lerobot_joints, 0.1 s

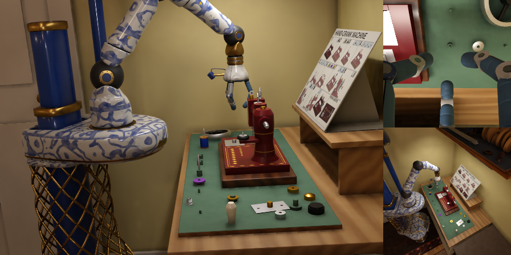R joints -32 29 12 102 -7 50 -35, 407 304 164, 0 -1 -100, 13 99 -1, 40, tips 0 -28 147, 24 14 146, -24 14 147. Torso joints 519. Base. Camera 952 -1275 482, -41 88 -23, 91 41 -7
{"j1.pos": -32.3, "j2.pos": 29.0, "j3.pos": 11.6, "j4.pos": 101.9, "j5.pos": -7.4, "j6.pos": 50.1, "j7.pos": -35.2, "grip.pos": 28, "thumb_x.pos": 0.0, "thumb_y.pos": -28.0, "thumb_z.pos": 146.8, "index_x.pos": 24.2, "index_y.pos": 14.0, "index_z.pos": 146.4, "middle_x.pos": -24.1, "middle_y.pos": 13.9, "middle_z.pos": 146.6, "t1.pos": 519.4, "forward.pos": 0.0, "left.pos": 0.0, "turn_left.pos": 0.0}

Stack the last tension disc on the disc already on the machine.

{"j1.pos": -36.0, "j2.pos": 35.7, "j3.pos": 11.3, "j4.pos": 98.3, "j5.pos": -8.6, "j6.pos": 46.9, "j7.pos": -31.3, "grip.pos": 28, "thumb_x.pos": 0.0, "thumb_y.pos": -27.6, "thumb_z.pos": 146.1, "index_x.pos": 24.5, "index_y.pos": 13.5, "index_z.pos": 146.4, "middle_x.pos": -24.7, "middle_y.pos": 13.9, "middle_z.pos": 145.9, "t1.pos": 519.3, "forward.pos": 0.0, "left.pos": 0.0, "turn_left.pos": 0.0}
